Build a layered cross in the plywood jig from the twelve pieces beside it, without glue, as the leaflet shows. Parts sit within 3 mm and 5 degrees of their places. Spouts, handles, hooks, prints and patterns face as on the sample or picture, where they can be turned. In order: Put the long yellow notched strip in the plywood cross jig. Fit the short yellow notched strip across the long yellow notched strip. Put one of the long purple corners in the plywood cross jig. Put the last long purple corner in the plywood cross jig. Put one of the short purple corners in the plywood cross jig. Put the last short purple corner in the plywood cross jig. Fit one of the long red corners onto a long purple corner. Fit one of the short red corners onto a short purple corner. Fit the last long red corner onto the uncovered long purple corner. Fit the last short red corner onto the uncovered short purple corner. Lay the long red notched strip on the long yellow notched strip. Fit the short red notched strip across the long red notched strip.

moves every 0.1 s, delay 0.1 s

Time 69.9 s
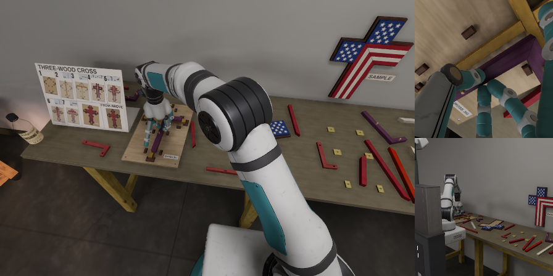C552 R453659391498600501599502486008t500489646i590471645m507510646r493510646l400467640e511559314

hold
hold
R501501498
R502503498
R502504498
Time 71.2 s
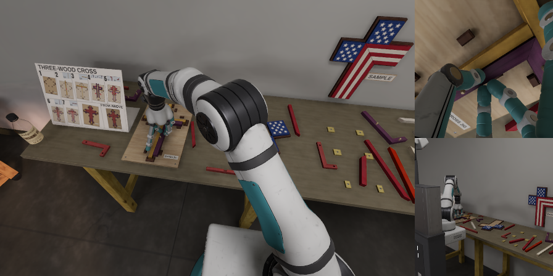C552 R453665391498600501599503486008t500489646i590471645m507510646r493510646l400467640e510561316

hold
hold
Rt500510493i501499499m495491494r505492494l499500499
Rt500504497i510496494m498496497r502496497l494498495
Rt500497500i513495492m502502500r498502500l493498494
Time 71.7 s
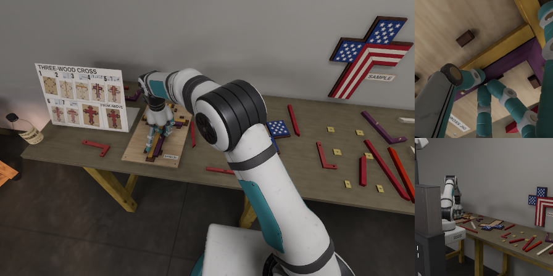C552 R452665391498600501599502486009t500488645i593470643m506510646r493511645l399467639e510561316

Rt500494501i517495489m504504501r497503501l490497492
Rt500493502i514496489r497504502l491497492
Rt500493503r498502501
Rt500493503i505498495
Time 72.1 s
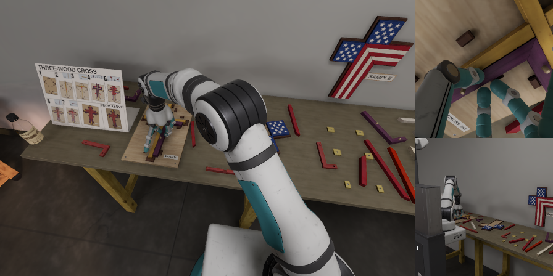C552 R452665391498600501599503486016t500487645i610464631m510514647r490514647l389464630e510561316

Rt500492503i502499498
Rt500491504i501500500
Rt500491504
Rt500491505i501500500
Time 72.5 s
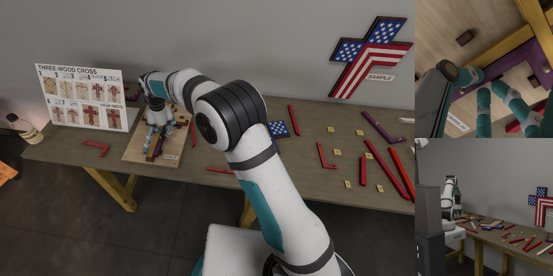C552 R453665391498600501599502486017t500486645i613463629m510514647r490514646l387463629e510561316

R500495499t500490505
R500486499t500489505
R503474499t500493503
R510460500501500500500t500504498
